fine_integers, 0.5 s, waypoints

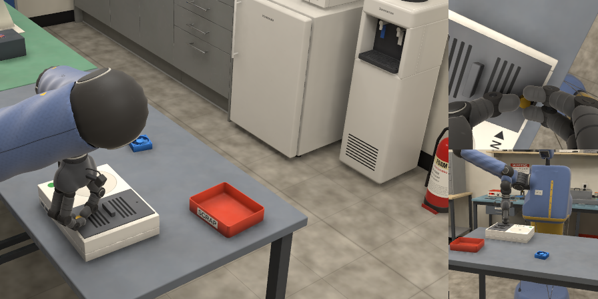R 547 -218 68, 0 0 -100, -95 -31 0, 3, tips 0 -16 158, 15 9 159, -15 10 159. Camera 14 -1387 1020, 55 66 -51, 79 -62 5
54723,-21751,6841,25384,-18483,33,320,0,-1610,15804,1517,904,15882,-1517,1017,15945

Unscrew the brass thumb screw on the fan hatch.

54509,-21621,6917,30964,-4955,-108,0,0,-917,15464,1517,657,15721,-1517,492,15646
